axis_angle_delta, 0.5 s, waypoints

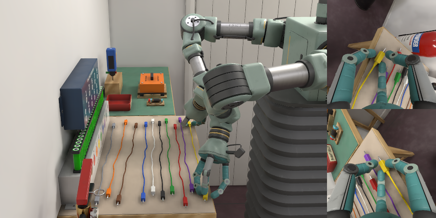R 415 -227 19, 19 -65 -74, -21 71 -67, 19, tips 0 -17 147, 16 8 147, -16 8 147. L 409 264 19, 28 60 -75, 31 68 66, 24, tips 0 18 147, 20 -11 147, -18 -9 147. Base. Camera 549 1194 635, -2 -93 -37, -100 2 0

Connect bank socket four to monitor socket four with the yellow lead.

right position: 0.0 -0.2 -0.5; rotation: -0.70 0.59 0.41 0.1; gripper: 1.5; thumb: 0.0 0.5 0.0; index: -0.1 0.0 0.0; middle: 0.1 0.0 0.0
left position: 0.1 0.2 -0.5; rotation: 0.94 0.24 0.24 0.2; gripper: 0.1; thumb: 0.0 -0.8 -0.4; index: -1.4 0.7 -0.6; middle: 1.2 0.5 -0.6
base: 0.0 0.0 0.0
